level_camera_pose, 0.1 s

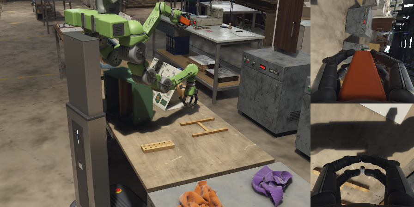R 234 930 2174, 0 100 0, 62 0 78, 0, tips 18 -8 130, 18 5 130, -18 12 131, -18 -12 131. L 217 429 2518, 71 45 54, 34 -89 30, 34, tips 19 26 146, 18 -24 146, -18 -25 146, -18 26 146. Base. Camera 988, 0 39 92, 100 0 0
R559733793500600500562500578000t500500500i500500500m500500500r500500500 L554607880571545554534411530034t500500500i500500500m500500500r500500500 B500500500

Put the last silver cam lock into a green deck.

R560729792500600500563500578000t500502499i500498499m500496499r500504498 L555608880571545554534411530019t499469486i503542477m503543477r503456475
